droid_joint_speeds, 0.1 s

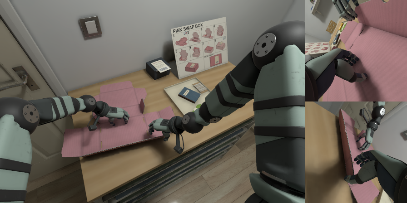R joints 131 18 4 129 -23 20 -64, 423 -122 59, 6 7 -100, 69 72 9, 51, tips 13 8 105, 18 73 105, 4 72 105, -11 72 102. L joints 105 1 10 67 -32 -29 -71, 559 36 15, 6 -1 -100, -2 100 -1, 45, tips 13 -10 104, 18 -68 106, 3 -68 105, -10 -68 102. Torso joints 765. Base. Head -14 49. Camera 126 -20 636, 64 -16 -75, -25 -97 0

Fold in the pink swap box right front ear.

[-0.10, -0.11, 0.10, -0.48, -0.01, -0.47, 0.04, 0.41, 0.001, 0.030, -0.005, 0.001, -0.015, -0.001, 0.000, 0.000, 0.000, 0.000, 0.000, 0.000, 0.00, 0.00, 0.00, 0.00, 0.00, 0.00, 0.00, 0.42, 0.000, 0.000, 0.000, 0.000, 0.000, 0.000, 0.000, 0.000, 0.000, 0.000, 0.000, 0.000, 0.000, 0.000, 0.000, 0.00, 0.00, 0.00]
